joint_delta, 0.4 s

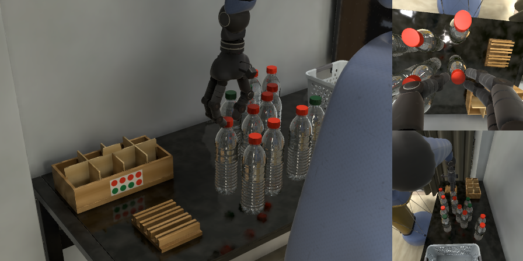R joints 123 37 -112 130 -69 18 100, 584 -120 985, 1 6 -100, 14 99 6, 32, tips 0 -29 176, 15 27 178, -15 25 178. Torso joints 597. Camera -353 852 1643, 65 -60 -46, -68 -73 -2

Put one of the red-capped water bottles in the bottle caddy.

R491500497502502488500490t500504500i500493500m500497499
